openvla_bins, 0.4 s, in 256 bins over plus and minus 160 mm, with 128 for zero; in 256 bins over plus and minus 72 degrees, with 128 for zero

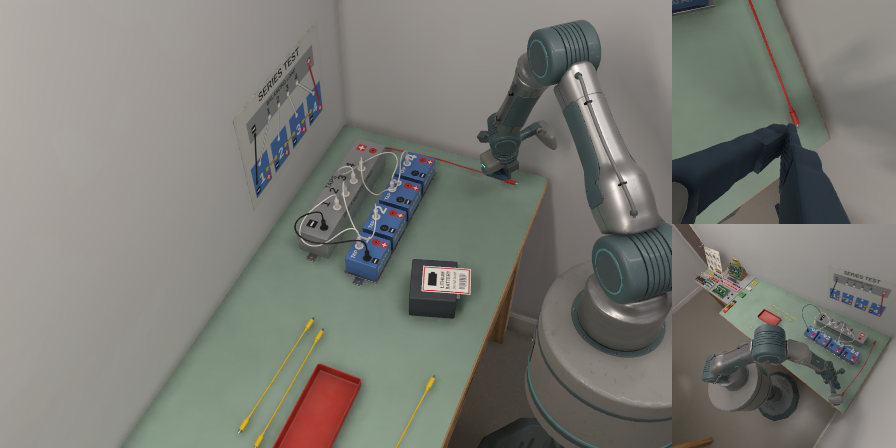R 454 -135 1905, 23 34 91, 88 -48 -4, 0. Camera 1447, -7 -66 -75

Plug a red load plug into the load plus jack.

132 118 131 142 149 183 0
